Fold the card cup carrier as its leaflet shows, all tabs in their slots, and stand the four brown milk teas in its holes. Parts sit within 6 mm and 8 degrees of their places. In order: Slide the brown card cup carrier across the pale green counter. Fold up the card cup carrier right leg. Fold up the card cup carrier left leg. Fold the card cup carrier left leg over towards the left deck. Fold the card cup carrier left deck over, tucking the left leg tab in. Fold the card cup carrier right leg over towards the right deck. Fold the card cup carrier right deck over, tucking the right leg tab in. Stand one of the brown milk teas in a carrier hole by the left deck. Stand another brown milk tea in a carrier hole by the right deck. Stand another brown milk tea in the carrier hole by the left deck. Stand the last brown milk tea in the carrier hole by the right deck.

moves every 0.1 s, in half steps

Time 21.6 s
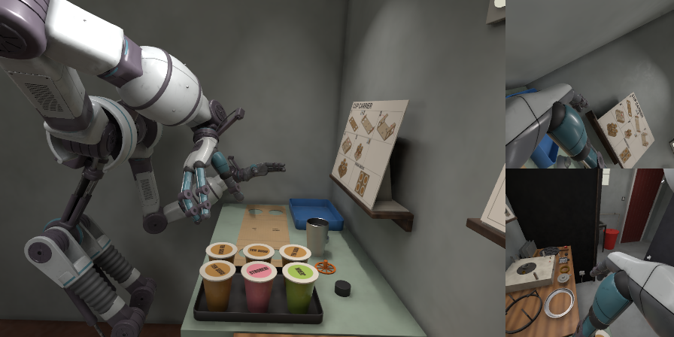C513 R486555404544586474449500414119t521486652i530630654m506630655e411468363 L525574578540483410410512458119t521513652i530370654m506370654e383645589

hold
B497499500
B488496499
B476491499
B463486498
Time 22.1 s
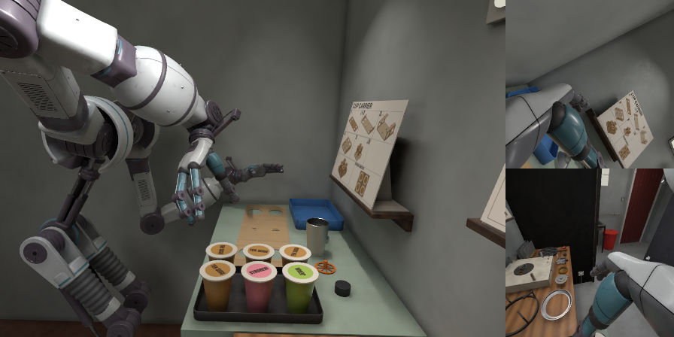C513 R481556402543586474449500414119t521486652i530630654m506630655e407468362 L521575576540483410410511458119t521513652i530370654m506370654e380644587

B452482498
B444479497
B439477497
B436475497
B435475497
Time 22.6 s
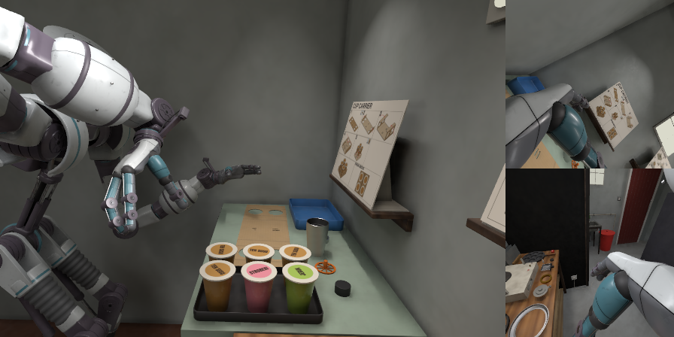C513 R451555387544586474448500414119t521486652i530630654m506630655e378468349 L492574561539483409410512459119t521513652i530370654m506370654e353645575

B437476497
B442479497
B450481498
B460485498
B471489499
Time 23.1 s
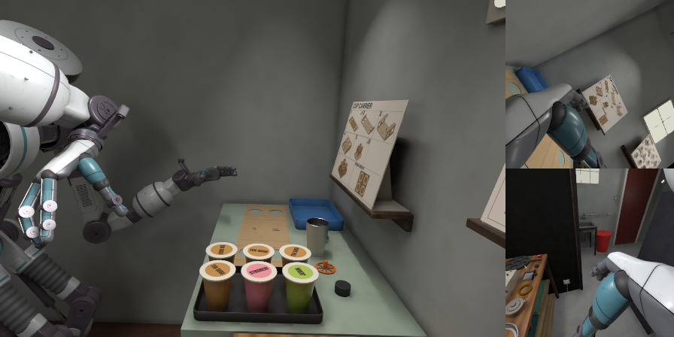C513 R424555375544586474448501415119t521486652i530630654m506630655e350468337 L466574548538483409409512460119t521514652i530370654m506370654e327645562

B483494499
hold
hold
hold
hold
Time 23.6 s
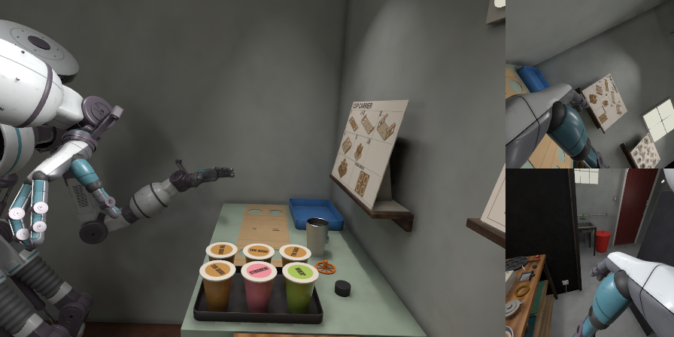C513 R422555374543586473447500415119t521486652i530630654m506630655e346468335 L465574547538483409409511460119t521514652i530370654m506370654e323645561

hold
hold
hold
hold
hold
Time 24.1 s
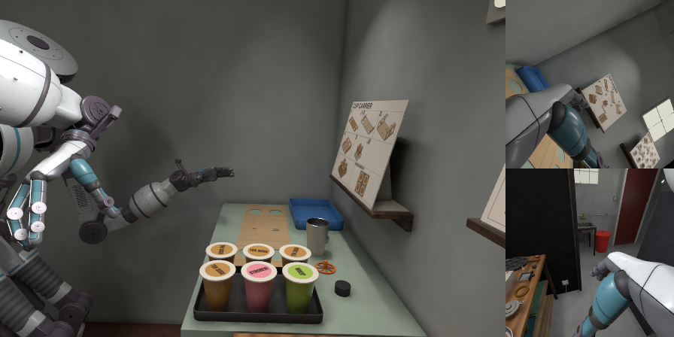C513 R422555374543586474447500415119t521486652i530630654m506630655e346468335 L464574547538483409409512460119t521514652i530370654m506370654e323645561

hold
hold
R500490500e497486503 L500490500e495490518
R500476500e494464508 L500474500e491472538
R498456501499500498500e492440513 L500454500501500497500e489452550
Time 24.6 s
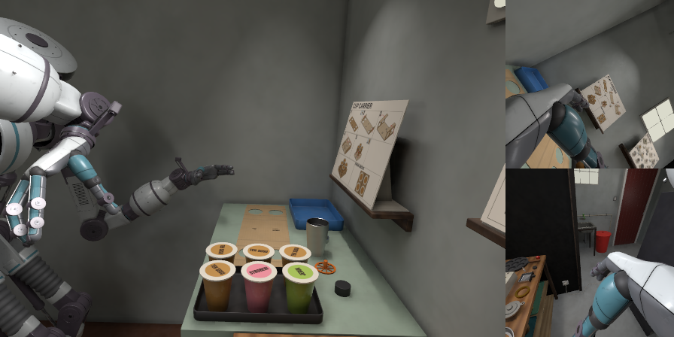C513 R422552373544586474447501415119t521486652i530630654m506630655e345465336 L465570547538483409409512460119t521514652i530370654m506370654e323642564

R496444501e488428514 L498442501e489440550
R498436501501500497500e486424515 L499434503e492436547
R500440500e488428514 L500438500500500500500e493438538
R499448498e493432513 L500448500e493440525
R499452498500500500500e496432514 L499452498499500498500e491442519
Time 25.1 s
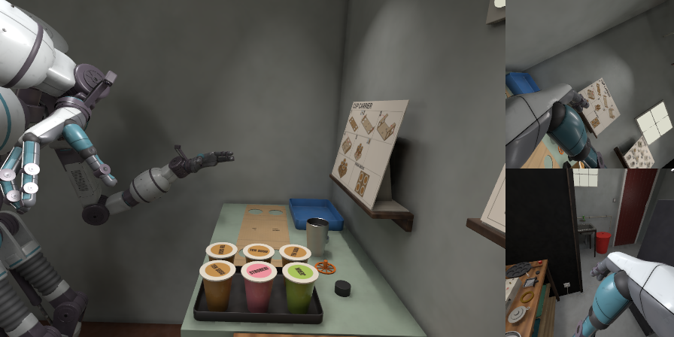C513 R421537374545585474447502415119t521486652i530630654m506630655e342447339 L464555547538483409409513460119t521514652i530370654m506370654e321627575

R500454500e497432516 L500454500e490442516
R498456501e499432517 L500458500e490442516
R498456501e500432519 L500458500e491442518
R500460500e500432521 L500462500501500502500e489442518
R502472499501500502500e508436525 L500478500501500504500e483444514
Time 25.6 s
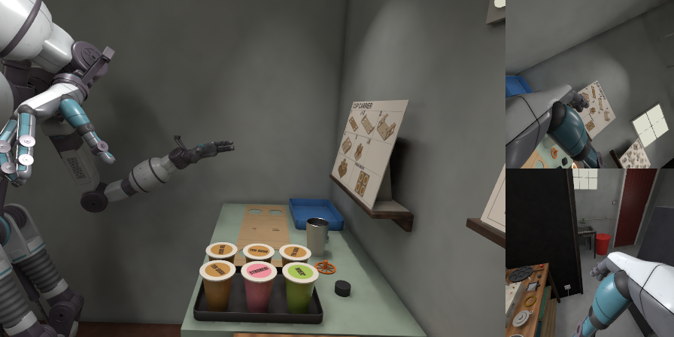C513 R421526374545585474447502415119t521486652i530630654m506630655e341430343 L464544547538482409409514460119t521514652i530370654m506370654e319613579

R502492499499500504500e516452524 L500500500501500504500e480458510
R503506501e516476516 L500514500499500504500e484478509
Re508494506
R502500499
hold
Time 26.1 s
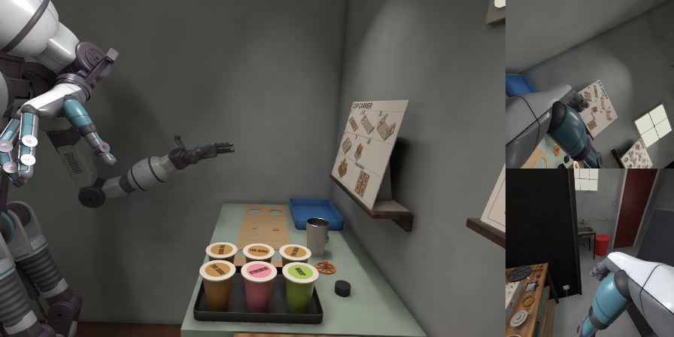C513 R422527374543586473447500415119t521486652i530630654m506630655e345424347 L465546547538483409409511460119t521514652i530370654m506370654e316608580

hold
L500498500
Lt522489503i501491497m500496500
Lt559453496i503475488m500480496
L500498500t573416475i505466479m500462488
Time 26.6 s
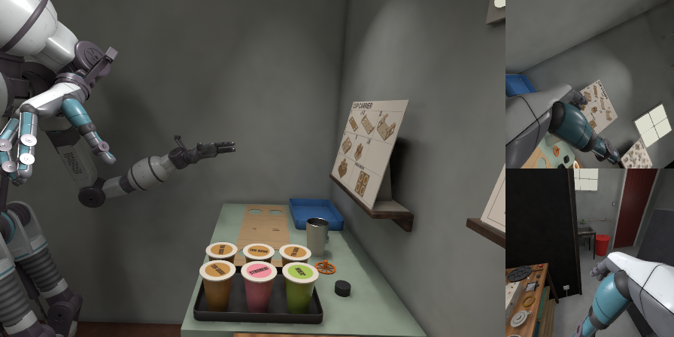C513 R422527374543586473447500415119t521486652i530630654m506630655e344424347 L465546547538483409409511460112t563488653i532355647m506357653e316607580

Lt547393450i507461469m500452477
Lt496401443i505476478m501467481
Lt474437461
Lt482475485i500498498m500491491
Lt493497500i496508509m500503503
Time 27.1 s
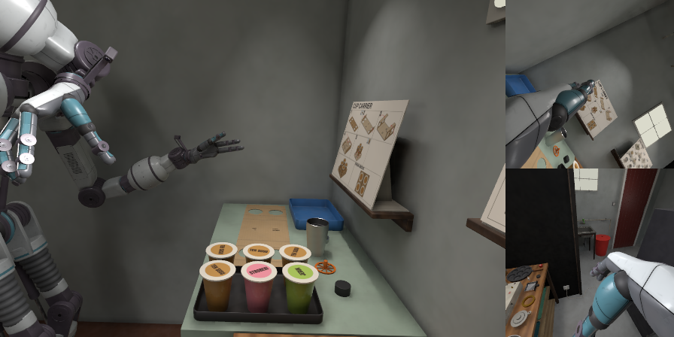C513 R422527374543586473447500415119t521486652i530630654m506630655e344424347 L464546547538483409409511460037t578376594i537324621m506313629e316607580

Lt497517512i489545532m499547523
Lt485534515i488584536m500608511
Lt471549509i492595522m502617465
Lt460550495i499572503m503578443
Lt471535491i502538495m502527457
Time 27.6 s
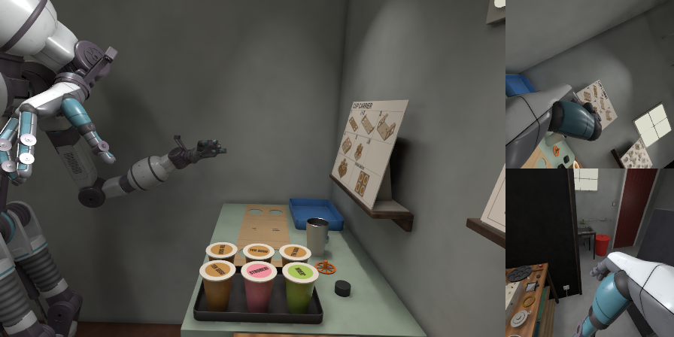C513 R422527374543586473447500415119t521486652i530630654m506630655e344424347 L464546547538483409409512460000t543431607i524431656m508443604e316607580

hold
Lt491506493m500501493
Lt496502497i501506498
Rt522511503i501509497m500504500 Lt498502498i500502499
Rt559547496i503525488m500520496 Lt499501499i500502499
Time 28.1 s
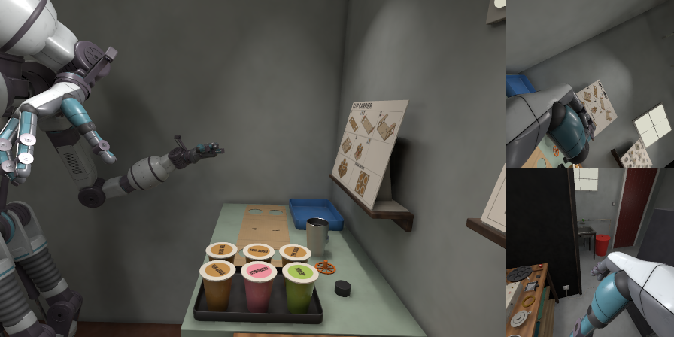C513 R422527374543586473447500415119t534492654i530634652m506633655e344424347 L464546547538483409409512460000t530445601i526440654m508445594e316607580

Rt573584475i505534479m500538488 Li500501500
Rt547607450i507539469m501548477 Li500503499
Rt497599443i505524478m501533481 Li500501500
Rt475563461 Li500501500
Rt482525484i500502498m500509491 Li500499500
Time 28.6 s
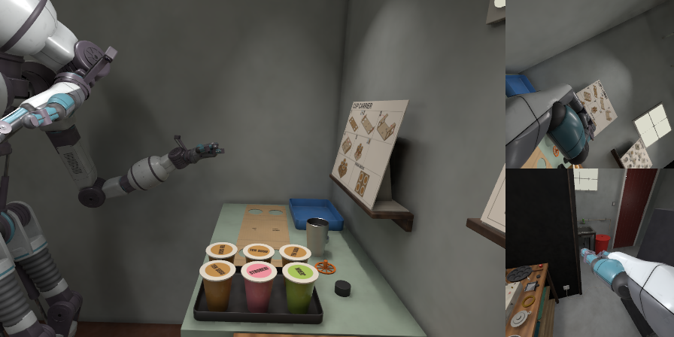C513 R422527374544586473447500415036t580623594i537676621m506684632e344424347 L464546547538483409409512460000t530445600i526440654m508445593e316607580

Rt492503501i496492509m499497502
Rt496484512i489455532m499453524 Li500501500
Rt486467516i488416536m500391511 Li500499501
Rt472452510i492405522m502383466
Rt462448495i499428503m503421443
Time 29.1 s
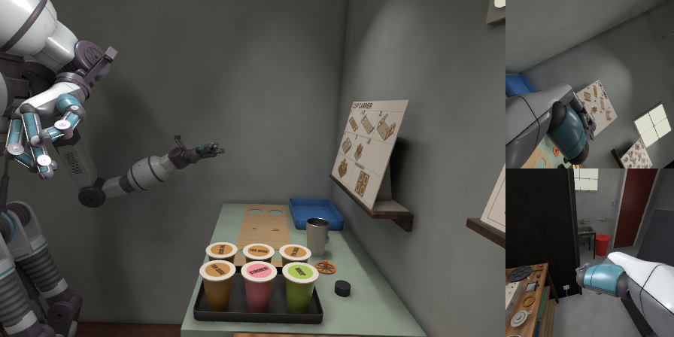C513 R422527374543586473447500415000t556586610i524585659m507566625e344424347 L464546547538483409409512460000t530446600i526440654m508445593e316607580

Rt470462492i502462495m502473457
Rt484480493
Rt492496495m500499493
Rt498498497i500495499m500500495 E502501
Rt498498498i500498499 E519504
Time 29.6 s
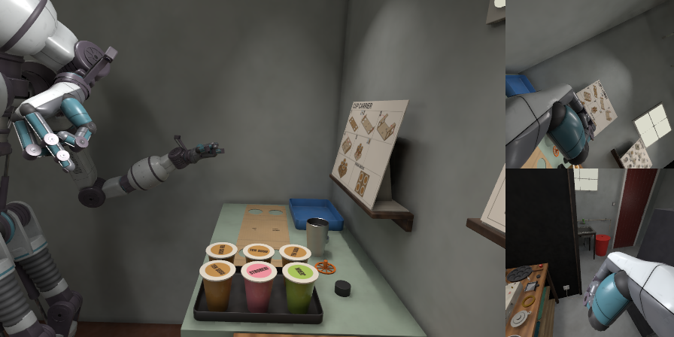C513 R422527374543586473447500415000t533555602i525563655m508554594e344424347 L464546547538483409409512460000t530446600i526440654m508445593e316607580

Ri500497499 E548511
Rt498500498 E580518
E599523
Rt499501499 E595522
Rt499501499 E569516
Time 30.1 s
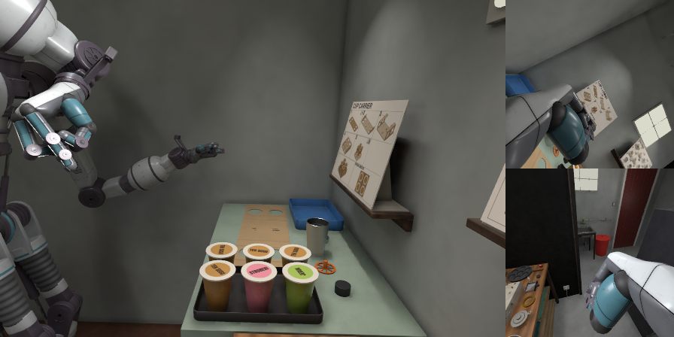C513 R422527374543586473447500415000t531554600i526560654m508554593e344424347 L464546547538483409409512460000t530446600i526440654m508445593e316607580

hold
hold
hold
hold
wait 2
L505506507508498501500
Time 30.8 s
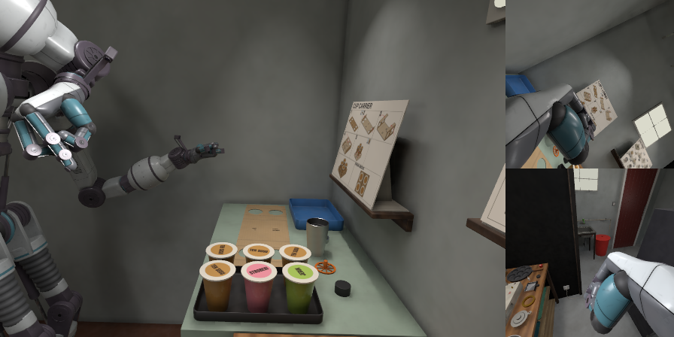C513 R422527374543586473447500415000t530554600i526560654m508554593e344424347 L464546547538483409409512460000t530446600i526440654m508445593e316607580

L510514514516496503500
L516522523523494506500
L521528528527494507500
L525532533533492508500
L526536535537492511500
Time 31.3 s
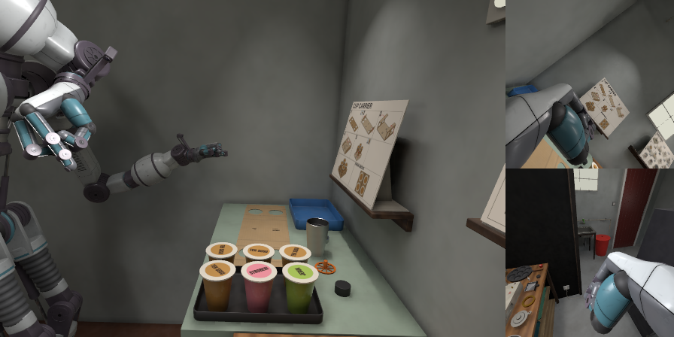C513 R422527374543586473447500415000t530554600i526560654m508554593e344424347 L469552553543502410411516458000t530446600i526440654m508445593e318603590

L528538536539492511500
L528536536539490511500
L528538536539490511500
L526538533539490511500
L528538534541492509500
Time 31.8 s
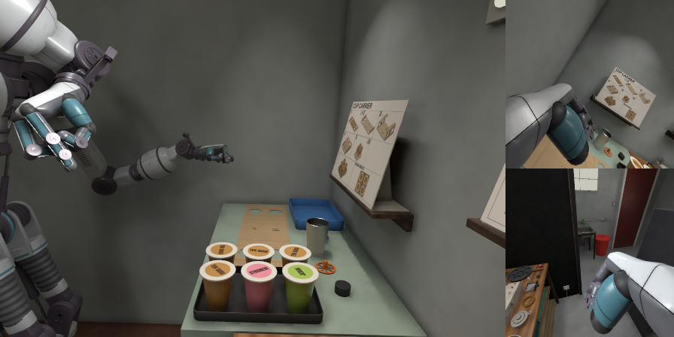C513 R422527374543586473447500415000t530554600i526560654m508554593e344424347 L475562561547532418412521457000t530446600i526440654m508445593e322597600

L528538534541492509500
L529540532539490511500
L527540529539490511500
L529540530539490511500
L529540530539490509500
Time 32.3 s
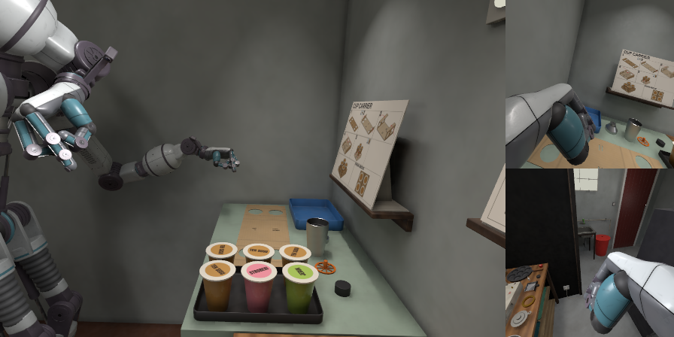C513 R422527374543586473447500415000t530554600i526560654m508554593e344424347 L484574571549563439413528459000t530446600i526440654m508445593e328593605

L529540530539490509500
L529542530541490509500
L529542530539490511500
L528544525539492511500
L530544526539492511500
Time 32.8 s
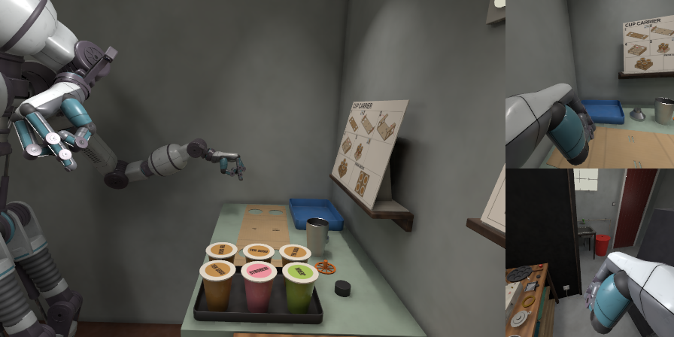C513 R422527374543586473447500415000t530554600i526560654m508554593e344424347 L490584579547581464414534462000t530446600i526440654m508445593e336591604

L530546526541490509500
L530546524539490509500
L528548523539490509500
L529548521539490509500
L529552521539492509500
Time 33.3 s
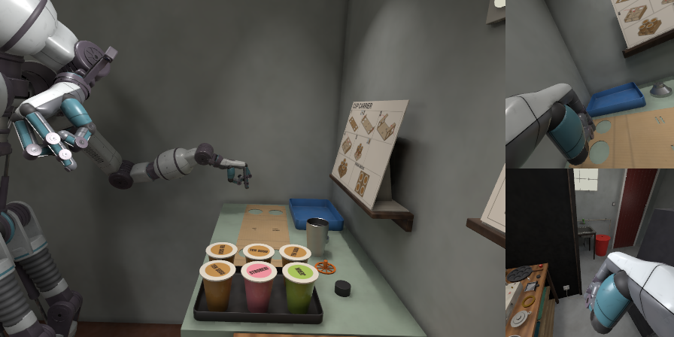C513 R422527374543586473447500415000t530554600i526560654m508554593e344424347 L498597587541591500414539468000t530446600i526440654m508445593e344590600

L529552521535492508500
L529552521529492507500
L527554521517496505500
L525554521508498501500
L521552518
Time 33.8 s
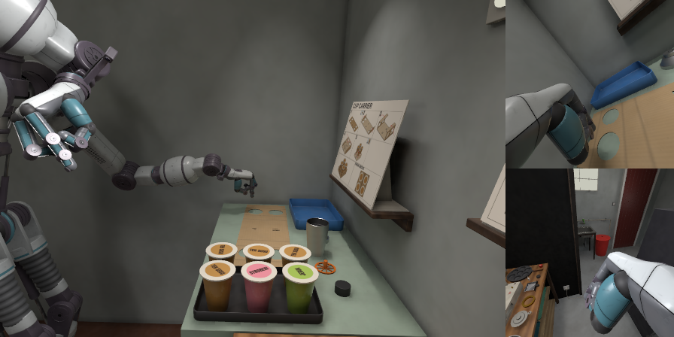C513 R422527374543586473447500415000t530554600i526560654m508554593e344424347 L505611594535591521413540472000t530446600i526440654m508445593e350590595

L516544511
L513532508
L508524503
L504514501
hold
